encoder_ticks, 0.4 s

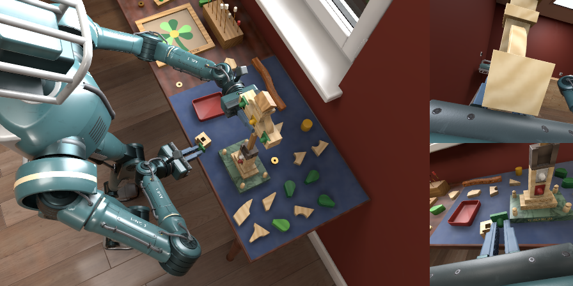R joints 69 32 -126 125 -25 -72 -72, 388 -29 101, 79 43 -43, 48 -88 0, 11. L joints 43 19 -44 88 -58 28 -73, 550 -68 340, 31 -93 19, -95 -31 0, 31. Torso joints 417. Base. Camera 317 -513 1284, 10 39 -91, 99 -14 5
2832,2408,614,3473,1766,1225,1228,11,2539,2260,1543,3052,1391,2371,1222,31,417,0,0,2048

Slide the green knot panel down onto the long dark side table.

2718,2381,624,3427,1681,1230,1201,0,2538,2260,1545,3054,1392,2372,1222,22,417,0,0,2048
